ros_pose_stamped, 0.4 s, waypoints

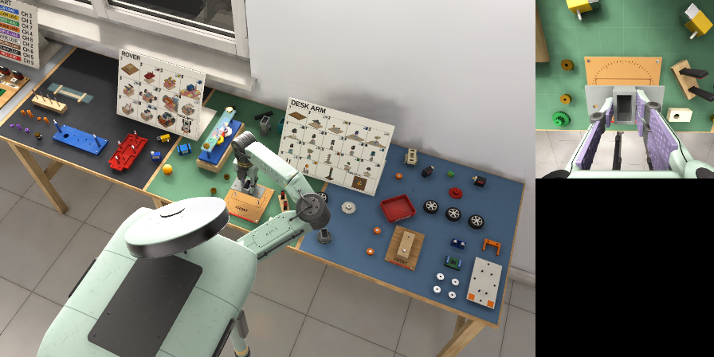R 649 88 100, -1 1 -100, 1 -100 -1, 31. Base. Camera -279 -469 1669, 51 26 -82, 41 -91 -3
pose: {position: {x: 0.6493, y: 0.0882, z: 0.0999}, orientation: {x: -1.000, y: -0.003, z: 0.005, w: 0.005}}
gripper: {position: 0.0310}
base: {forward: 0.0000, left: 0.0000, turn_left: 0.000}

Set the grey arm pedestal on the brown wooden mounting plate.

pose: {position: {x: 0.6487, y: 0.0894, z: 0.0677}, orientation: {x: -1.000, y: -0.003, z: 0.003, w: 0.006}}
gripper: {position: 0.0203}
base: {forward: 0.0000, left: 0.0002, turn_left: 0.000}
